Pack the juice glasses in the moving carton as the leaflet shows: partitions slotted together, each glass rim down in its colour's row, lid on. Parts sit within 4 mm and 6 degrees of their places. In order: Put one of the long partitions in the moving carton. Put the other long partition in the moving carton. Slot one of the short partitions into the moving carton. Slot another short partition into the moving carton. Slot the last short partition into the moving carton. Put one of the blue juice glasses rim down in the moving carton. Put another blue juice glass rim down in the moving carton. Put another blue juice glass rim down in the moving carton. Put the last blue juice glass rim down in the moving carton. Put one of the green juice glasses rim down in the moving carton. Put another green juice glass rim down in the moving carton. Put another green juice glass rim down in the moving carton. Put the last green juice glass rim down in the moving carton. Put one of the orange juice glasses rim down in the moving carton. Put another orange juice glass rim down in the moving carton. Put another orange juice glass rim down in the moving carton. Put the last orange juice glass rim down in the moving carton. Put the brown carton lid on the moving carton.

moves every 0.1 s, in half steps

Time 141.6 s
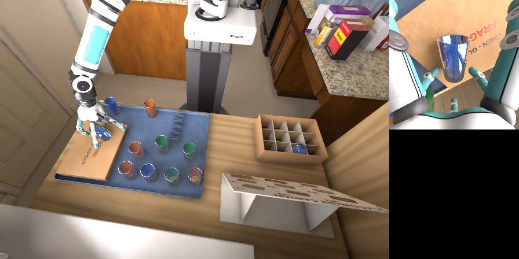C556 R387675367488598482401487499158t500382627i611464629m525534648r431595629l460487648e454546427

R485500514502496501500m499499499l502501499
Rm499499499l501500499
R502498501499500502500
hold
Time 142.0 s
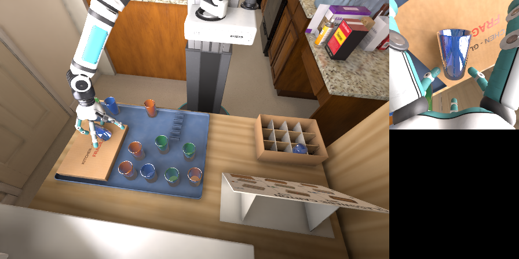C556 R385675368487597482401487498158t500382627i611464629m524533647r431595629l461487647e453546428

hold
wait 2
Rm498497501l504502501
hold
Rm497497501l504501501
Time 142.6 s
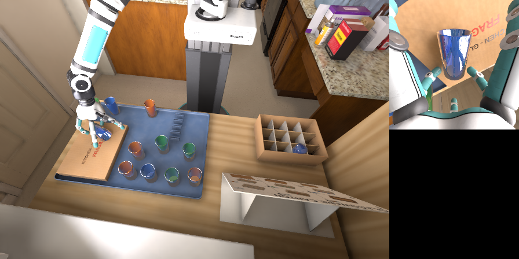C556 R385675368487597481401487498158t500382627i611464629m522531648r431595629l464489648e453546428

Rm497497501l504501501
Rm498496501l504501501
Rm498496501l504501501
Rm498496501l504501501
